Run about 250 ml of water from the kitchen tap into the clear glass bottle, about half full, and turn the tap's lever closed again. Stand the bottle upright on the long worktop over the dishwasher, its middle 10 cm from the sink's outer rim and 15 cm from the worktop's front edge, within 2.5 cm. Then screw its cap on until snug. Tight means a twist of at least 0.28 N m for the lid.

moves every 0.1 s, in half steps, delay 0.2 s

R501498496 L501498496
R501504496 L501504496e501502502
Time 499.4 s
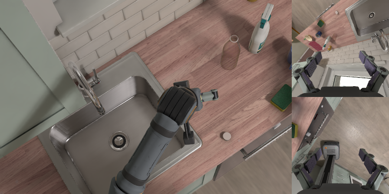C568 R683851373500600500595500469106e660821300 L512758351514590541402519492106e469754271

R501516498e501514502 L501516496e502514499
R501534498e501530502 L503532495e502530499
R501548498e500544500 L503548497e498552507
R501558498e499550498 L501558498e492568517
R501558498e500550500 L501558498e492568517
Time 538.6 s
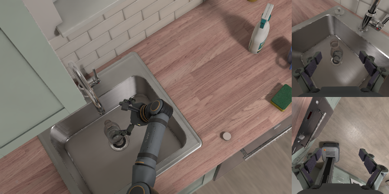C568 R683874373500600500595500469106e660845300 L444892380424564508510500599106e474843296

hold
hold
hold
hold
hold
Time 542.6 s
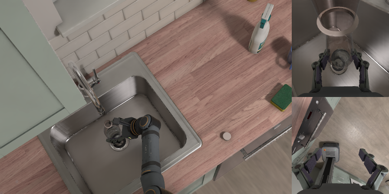C568 R683874373500600500595500469106e660845300 L432924376424565508510501599064e486858296

hold
hold
hold
hold
hold
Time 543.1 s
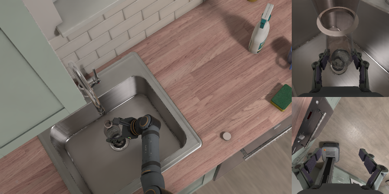C568 R683874373500600500595500469106e660844300 L432924376424565508511501599064e486858296

hold
hold
L504484501
L510472505500502500500
L524458512501506502500
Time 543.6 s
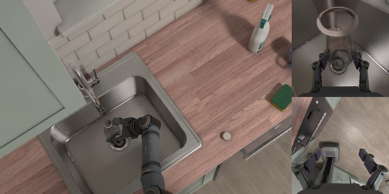C568 R683874373500600500595500469106e660845300 L433924376424565508511501599064e486858296

L542454517501510502500
L556452521502514501500
L560456522500516500500
L555464520500516500500
L542470515500512500500
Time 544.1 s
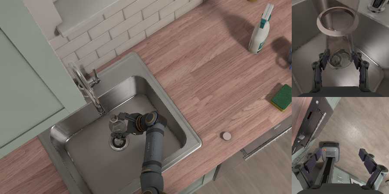C568 R683874373500600500595500469106e660845300 L440916380425565513517500598064e483857294

L525480507
hold
hold
hold
hold
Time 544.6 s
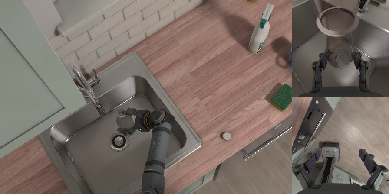C568 R683874373500600500595500469106e660845300 L447912383426565518524500597064e482856293

hold
hold
L503496495
hold
hold
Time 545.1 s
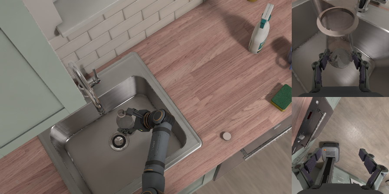C568 R683874373500600500595500469106e660845300 L447912383426565518524500597064e482856293

hold
L503492497
R501492496e501488502 L503486497e502494501
R501480496e501478502 L501476498e502484501
R501464496e501462502 L501462496e502470501
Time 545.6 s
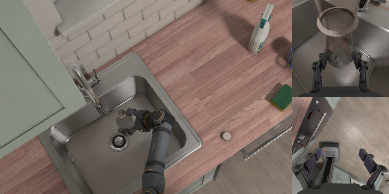C568 R683874373500600500595500469106e660845300 L447912383426565518524500597064e482856293

R501452496e501450504 L501448496e501458502
R503440495e501442504 L503436495e497448503
R503440495e501442504 L503434497e499448502
R503444497e501444504 L501440498e501450504
R501448498e499446504 L501446498e503454503
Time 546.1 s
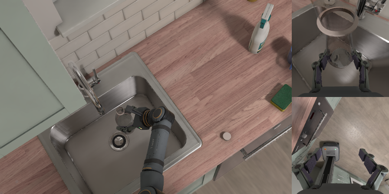C568 R683865373500600500595500469106e660837300 L447903383426565518524500597064e482848293

R501452498e499448502 L501450498e505456503
R501452496e499448502 L503448497e505456503
R501450496e501448502 L503446495e505454503
R503450495e501448502 L503446495e503454503
R503450495e501448502 L501446496e503456503
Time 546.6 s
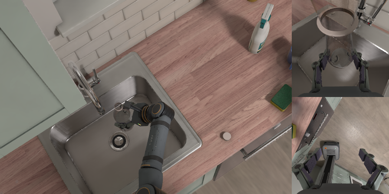C568 R683853374500600500595500469106e660826300 L447891383426565518524500597064e481837293

R503452495e501448502 L501448498e505456503
R501452496e499448502 L501448498e505456503
R501452496e499448502 L503448497e505456503
R501452496e499448502 L503448495e505456503
R503454495e501448502 L503452495e507458502
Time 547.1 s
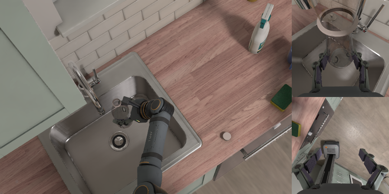C568 R683843373500600500595500469106e660815300 L447880383426565518524500597064e481826293

R503464495e500452500 L501460496e511464503
R503478495e500468500 L503474495e511480503
L503486497
hold
hold
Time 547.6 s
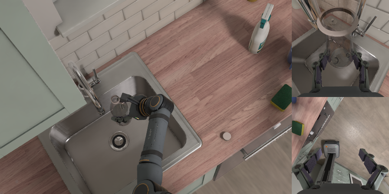C568 R683835373500600500595500469106e660805300 L447873383426565518524500597064e482817293

hold
hold
L505492495500502500500
L517492495500506500500
L536494496500512500500
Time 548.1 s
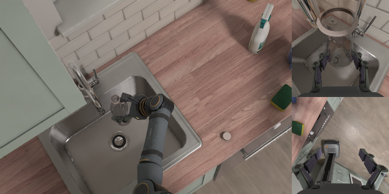C568 R683835373500600500595500469106e660805300 L447873383426565518524500597064e483817293

L560494498502518499500
L579494498500524500500
L598494501500532500500
L613496501500536500500
R501498496 L625496502502540499500
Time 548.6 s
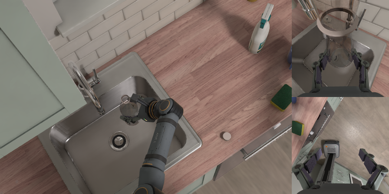C568 R683835373500600500595500469106e660805300 L460873383430565529539501592064e482818289

L631496500502542499500
L633496499500544500500
L634496501500544500500
L634498501500544500500
L634498501501544498500
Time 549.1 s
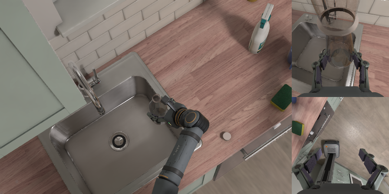C568 R683835373500600500595500469106e660805300 L486873384441565549564500577064e488825282

L634496501501544498500
L634496501501544498500
L634496501500542500500
L629498501500540500500
L615506501502536499500
